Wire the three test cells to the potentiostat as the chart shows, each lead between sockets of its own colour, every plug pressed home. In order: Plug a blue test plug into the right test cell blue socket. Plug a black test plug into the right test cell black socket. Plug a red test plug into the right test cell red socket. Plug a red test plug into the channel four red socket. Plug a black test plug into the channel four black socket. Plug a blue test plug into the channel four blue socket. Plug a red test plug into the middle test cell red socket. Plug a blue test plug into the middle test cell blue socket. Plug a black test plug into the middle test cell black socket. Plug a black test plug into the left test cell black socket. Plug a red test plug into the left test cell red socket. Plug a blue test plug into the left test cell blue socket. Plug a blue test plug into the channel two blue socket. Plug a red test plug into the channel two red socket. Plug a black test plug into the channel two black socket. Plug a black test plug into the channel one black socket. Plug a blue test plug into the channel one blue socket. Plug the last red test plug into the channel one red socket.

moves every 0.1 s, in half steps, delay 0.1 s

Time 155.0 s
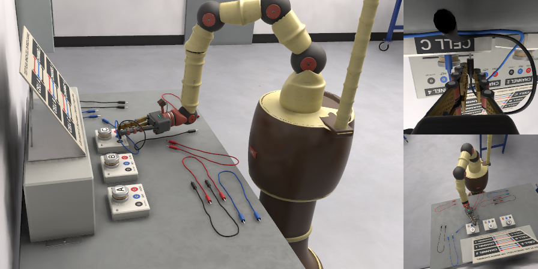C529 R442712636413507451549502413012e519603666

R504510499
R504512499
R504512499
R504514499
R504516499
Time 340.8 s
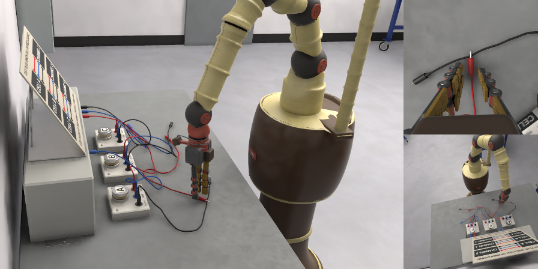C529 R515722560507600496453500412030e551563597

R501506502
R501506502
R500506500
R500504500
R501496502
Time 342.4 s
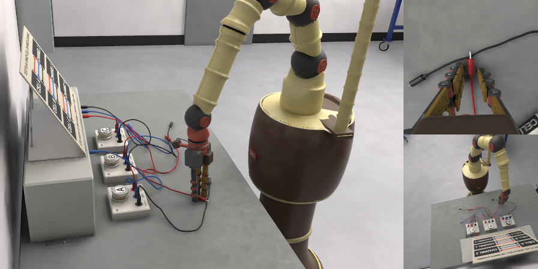C529 R515724560507600497453500412025e550564596

R502498501
hold
hold
hold
hold
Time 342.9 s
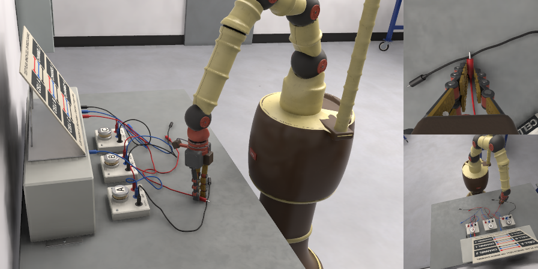C529 R515724559507600497453500412012e550564596

hold
R497478503
R495458503500502500500
R491438504500516500500
R489426503502532501500
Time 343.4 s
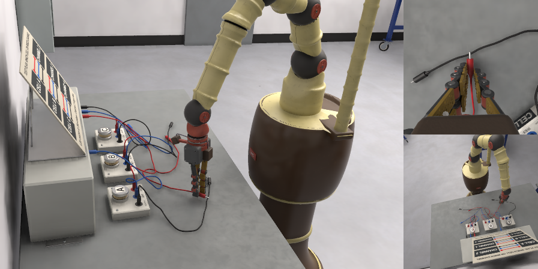C529 R514719559507600496452500412012e552562597

R485416502504546501500
R481412503504554501500
R474412503504562501500
R466414503503566503500
R456420503503568503500
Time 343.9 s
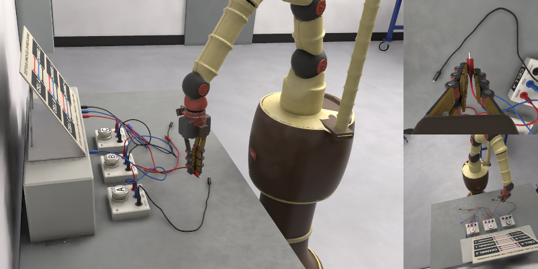C529 R508696560504600496416501446012e559549605

R447428504501570502500
R435438503501572502500
R428448506501572502500
R422458506499572502500
R418466505499572502500
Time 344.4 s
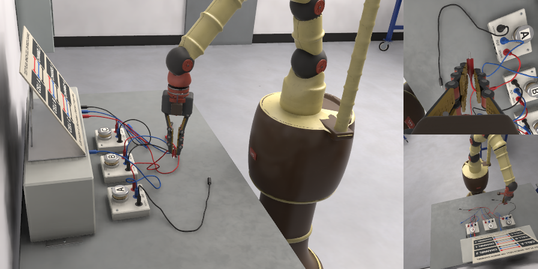C529 R491680561500600497400500509012e560545610

R415472506499572504500
R415480506499572504500
R415492508497572503500
R416508511497572505500
R422528512497566505500
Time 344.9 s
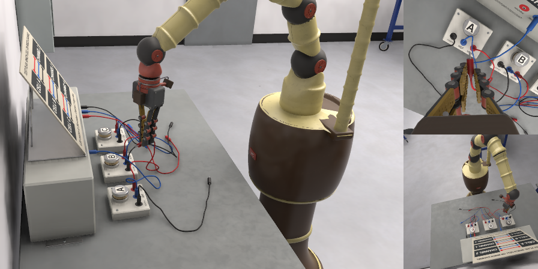C529 R468676562496600497428499570012e549550610

R430544514497560505500
R433554511497550503500
R436552508497540503500
R440540500499524504500
R446526494
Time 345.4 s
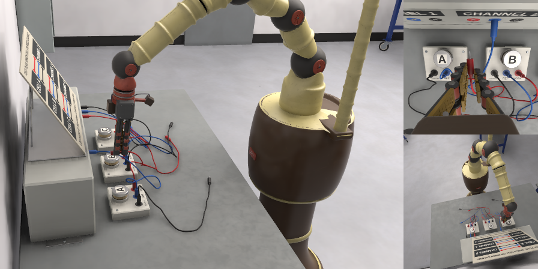C529 R448689564493600498469500595012e535564607

R459512491
R471506492499500502500
R485498496
hold
hold
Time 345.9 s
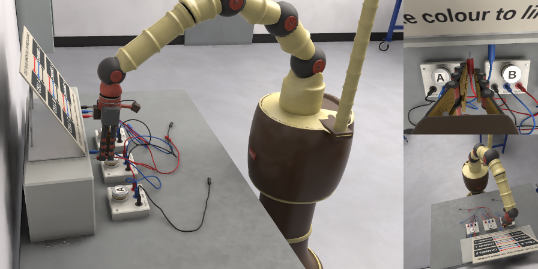C529 R439692562492600499470499596012e528573605

hold
hold
R496496501
R492494500498502499500
R492494500
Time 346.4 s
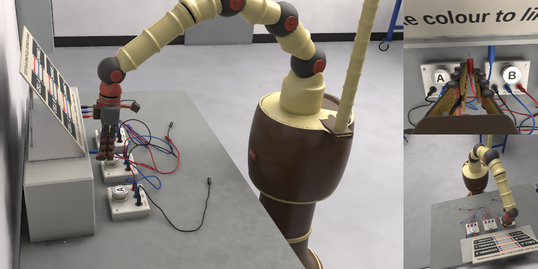C529 R438692562492600498470499596012e528573605

R494496500
R494496500
R492496500
R492496500499500502500
R492496500
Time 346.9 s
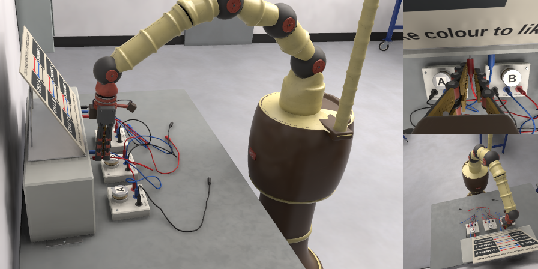C529 R436692561492600498471500596012e527575605

R492494500
R490494499
R488492499
R488492499
R488490499
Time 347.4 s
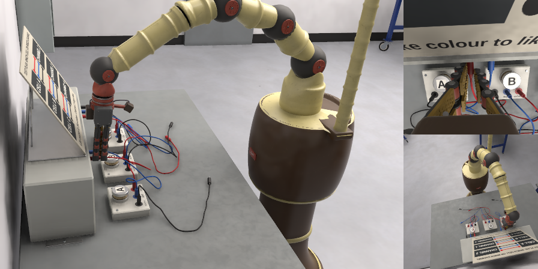C529 R434692561493600498471500596012e525577604

R484490498
R482490497
R480492497
R480492497
R480490497
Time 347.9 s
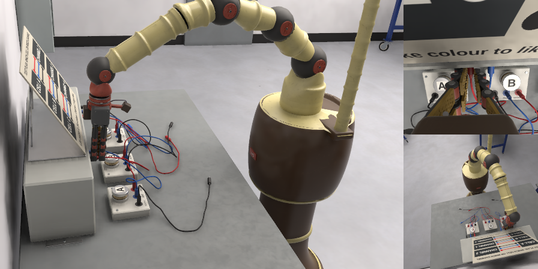C529 R433692560494600498471500596012e524580603

R501498502500500500500
hold
hold
hold
hold
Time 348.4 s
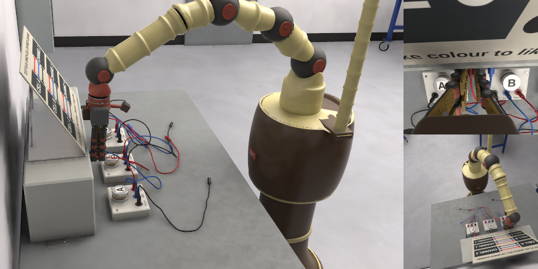C529 R433692560495600499471500596012e523580603

hold
R503496503
R505496505
hold
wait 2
R505496503500500500511
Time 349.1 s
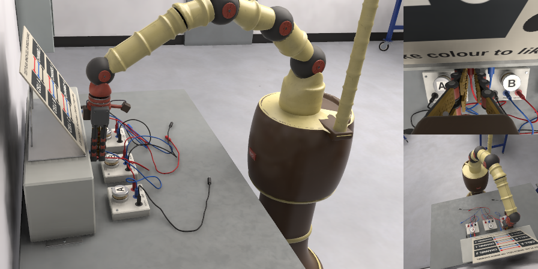C529 R433692560494600498471500596012e524579604

hold
hold
hold
hold
hold
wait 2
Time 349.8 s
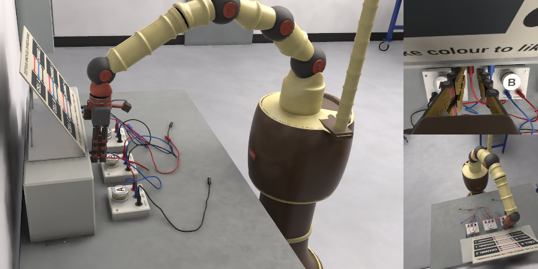C529 R433692560494600498471500596023e524579604

hold
hold
R509472506500500500507
R516448509500502500500
R536430512500514500500
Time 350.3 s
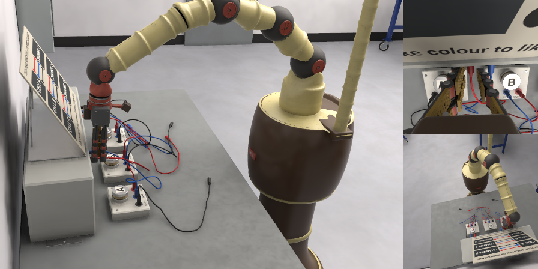C529 R433691560494600499471500596023e525578604

R557432517499528498500
R581448522499540498500
R601470525501548498500
R611490528501552496500
R613500526501554496500
